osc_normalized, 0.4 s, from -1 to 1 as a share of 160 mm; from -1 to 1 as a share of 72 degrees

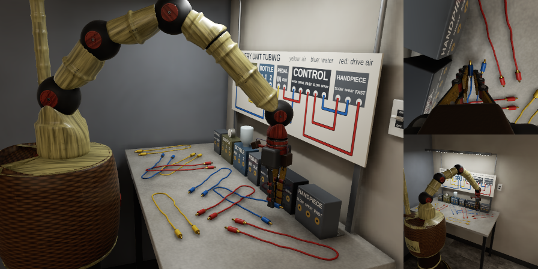R 651 -293 61, 2 -1 -100, -91 -41 -1, 13. Base. Camera 128 -1084 516, 32 91 -26, 94 -33 2

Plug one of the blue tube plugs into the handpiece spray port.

[-0.128, -0.228, 0.219, -0.004, 0.005, 0.440, 0.99, 0.000, 0.000, 0.000]
